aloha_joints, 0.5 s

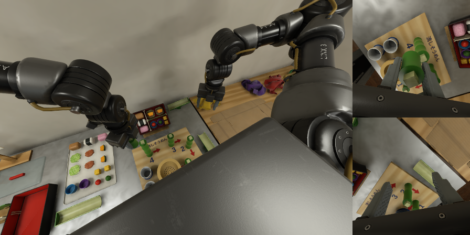R joints 115 57 -120 135 -75 4 27, 381 -360 252, 0 0 -100, -68 -74 0, 72. L joints 110 2 -103 124 -69 10 78, 366 26 270, 0 0 -100, 73 -68 0, 35. Torso joints 878. Base. Camera 113 -37 712, 50 -28 -82, -49 -87 0
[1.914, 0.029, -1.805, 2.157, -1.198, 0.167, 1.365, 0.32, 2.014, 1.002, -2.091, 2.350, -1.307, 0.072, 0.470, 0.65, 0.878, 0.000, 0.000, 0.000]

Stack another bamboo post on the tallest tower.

[1.912, -0.003, -1.792, 2.146, -1.198, 0.169, 1.388, 0.22, 2.014, 1.005, -2.092, 2.350, -1.307, 0.072, 0.467, 0.65, 0.878, 0.000, 0.000, 0.000]
